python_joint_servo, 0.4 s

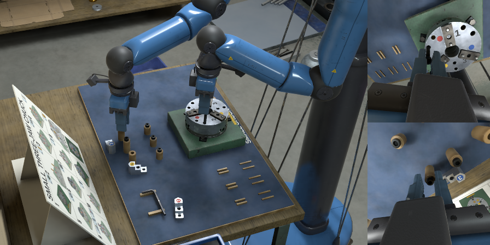R joints -20 33 52 0 -85 -130, 590 -33 73, 0 0 -100, 50 87 0, 22. L joints -27 -1 116 0 -114 -3, 382 65 157, 2 -1 -100, -50 -87 0, 12. Torso joints 828. Base. Camera 933 1249 1250, -29 -69 -66, -93 35 4
right.servo_j([-0.342, 0.577, 0.914, 0.002, -1.492, -2.275])
right.gripper.move(0.022)
left.servo_j([-0.465, -0.017, 2.027, -0.004, -1.992, -0.058])
left.gripper.move(0.012)
torso.move(0.828)
base.move(0.000, 0.000, 0.000)

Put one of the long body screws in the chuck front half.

right.servo_j([-0.343, 0.581, 0.898, 0.003, -1.478, -2.274])
left.servo_j([-0.460, -0.011, 1.980, 0.006, -1.973, -0.059])
left.gripper.move(0.000)
